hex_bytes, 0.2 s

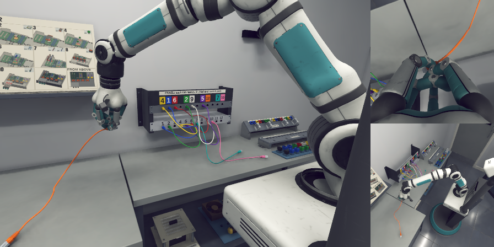R -259 203 644, -16 97 17, -70 -23 68, 7, tips 0 -2 139, -14 5 115, 6 11 139, -7 18 142, 20 7 90. Base. Camera 1308, 0 27 96, 100 -2 0

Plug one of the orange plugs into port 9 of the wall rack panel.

78D82251C766872611FFF800800800800800800800800800800800800800800800800800800
